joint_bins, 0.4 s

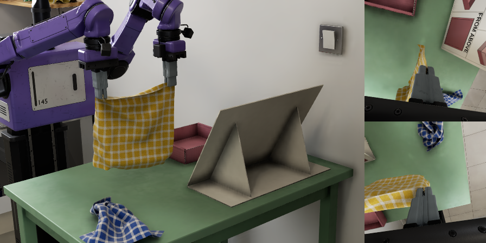R joints 113 14 95 58 -20 -142 -73, 568 -78 307, 0 0 -100, -8 -100 0, 2. L joints 145 10 33 65 8 -106 -29, 568 154 303, 0 0 -100, 100 5 0, 2. Torso joints 663. Base. Camera 1954 -828 685, -77 57 -28, 60 80 -3

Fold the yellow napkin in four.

128 128 128 128 128 128 128 0 128 128 128 128 128 128 128 0 128 128 128 128
